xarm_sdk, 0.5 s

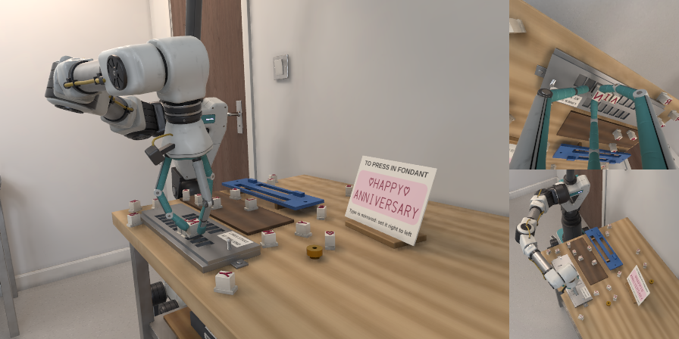R 703 -267 50, -21 11 -97, -98 -4 21, 26, tips 0 -19 199, 17 9 199, -17 10 200. Camera 1302 -502 268, -84 52 -19, 53 85 -4
arm.set_servo_cartesian([702.6, -266.9, 49.7, 167.8, 6.9, -88.9])
arm.set_gripper_position(125)
arm.move_thumb(0.0, -19.2, 199.5)
arm.move_index(16.8, 9.4, 199.2)
arm.move_middle(-16.7, 9.7, 199.8)

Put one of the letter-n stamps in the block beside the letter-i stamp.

arm.set_servo_cartesian([704.9, -269.8, 42.1, 166.9, 5.7, -89.3])
arm.set_gripper_position(110)
arm.move_thumb(0.0, -19.4, 199.5)
arm.move_index(14.5, 9.2, 198.6)
arm.move_middle(-14.1, 9.4, 199.3)
